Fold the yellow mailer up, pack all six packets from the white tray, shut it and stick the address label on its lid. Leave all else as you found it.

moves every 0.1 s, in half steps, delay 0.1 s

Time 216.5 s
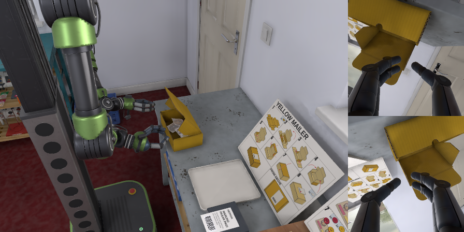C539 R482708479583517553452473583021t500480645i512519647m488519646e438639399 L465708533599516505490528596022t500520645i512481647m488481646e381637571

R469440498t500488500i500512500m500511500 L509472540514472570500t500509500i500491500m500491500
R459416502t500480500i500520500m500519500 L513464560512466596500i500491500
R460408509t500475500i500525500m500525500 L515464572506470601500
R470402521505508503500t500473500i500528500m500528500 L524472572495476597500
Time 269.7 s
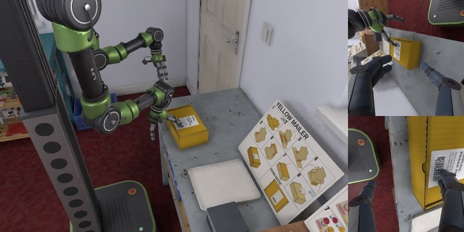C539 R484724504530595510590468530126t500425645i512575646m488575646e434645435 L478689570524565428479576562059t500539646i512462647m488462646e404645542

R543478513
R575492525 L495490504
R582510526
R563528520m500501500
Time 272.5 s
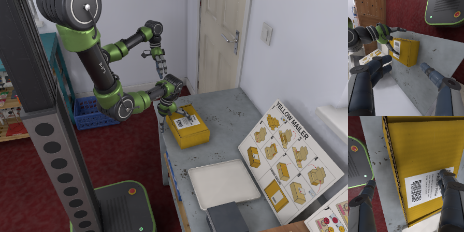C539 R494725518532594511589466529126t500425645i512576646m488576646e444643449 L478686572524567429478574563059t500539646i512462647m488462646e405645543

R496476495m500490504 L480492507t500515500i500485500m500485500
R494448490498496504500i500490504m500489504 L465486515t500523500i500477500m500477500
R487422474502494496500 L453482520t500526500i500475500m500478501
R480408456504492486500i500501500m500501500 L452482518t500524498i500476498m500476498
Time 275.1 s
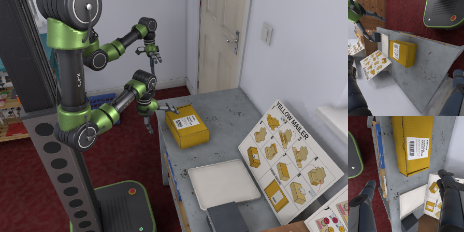C539 R482698491552583520577444530126t500425645i512574647m488574647e420642413 L470683576524567429478574563126t500602628i512399630m488398629e402645542

hold
hold
hold
hold
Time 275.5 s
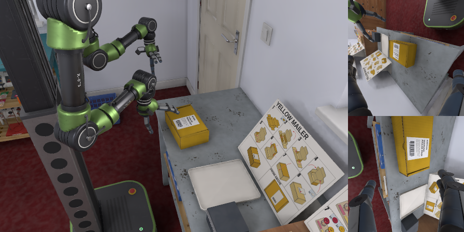C539 R482698491552583520577444530126t500425645i512574647m488574647e420642413 L470683576524567429478574563126t500602628i512399630m488398629e402645542

hold
hold
hold
hold
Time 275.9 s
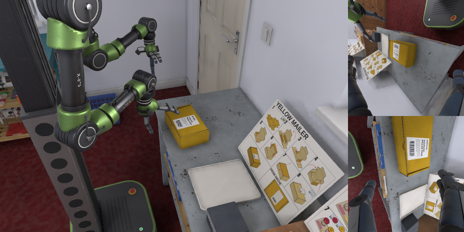C539 R482698491552583520577444530126t500425645i512574647m488574647e420642413 L470683576524567429478574563126t500602628i512399630m488398629e402645542

done
